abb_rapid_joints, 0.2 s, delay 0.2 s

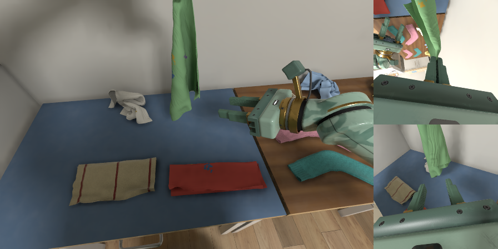R joints 39 53 -34 138 70 -57 29, 461 -103 990, 54 72 -43, 79 -61 -2, 44. L joints 128 32 -90 92 133 -67 166, 553 14 1205, 32 -65 -69, 92 6 38, 2. Torso joints 264. Base. Head 0 52. Camera 172 0 1292, 62 0 -79, 0 -100 0
T_ROB_R: MoveAbsJ [38.7,53.3,-34.2,138.3,70.3,-57.2,28.9], vmax, fine, tool0;
T_ROB_R: g_MoveTo 43.7;
T_ROB_L: MoveAbsJ [128.0,32.3,-89.8,92.2,133.0,-67.0,166.0], vmax, fine, tool0;
T_ROB_L: g_MoveTo 2.0;
Set_torso [264.5];
Set_base [0.0,0.0,0.0];
Set_head [0.1,52.0];

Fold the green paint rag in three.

T_ROB_R: MoveAbsJ [39.1,51.9,-34.5,139.6,67.8,-60.3,33.5], vmax, fine, tool0;
T_ROB_L: MoveAbsJ [128.3,32.1,-90.3,92.3,132.3,-66.6,167.3], vmax, fine, tool0;
T_ROB_L: g_MoveTo 3.9;
